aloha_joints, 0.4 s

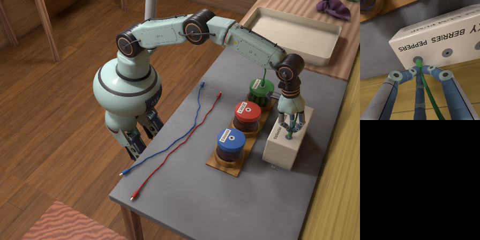R joints 6 48 45 1 63 -51, 714 -80 175, 26 -3 -97, 69 70 16, 5, tips 0 -9 148, 11 7 148, -9 5 147. Torso joints 277. Base. Camera 775 -1044 1106, -34 61 -71, 88 48 0
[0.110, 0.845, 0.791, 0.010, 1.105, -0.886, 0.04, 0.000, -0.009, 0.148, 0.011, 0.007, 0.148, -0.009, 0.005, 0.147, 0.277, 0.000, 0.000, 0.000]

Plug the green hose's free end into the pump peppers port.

[0.110, 0.846, 0.790, 0.010, 1.105, -0.885, 0.10, 0.000, 0.015, 0.134, -0.017, -0.009, 0.128, 0.018, -0.011, 0.128, 0.277, 0.000, 0.000, 0.000]
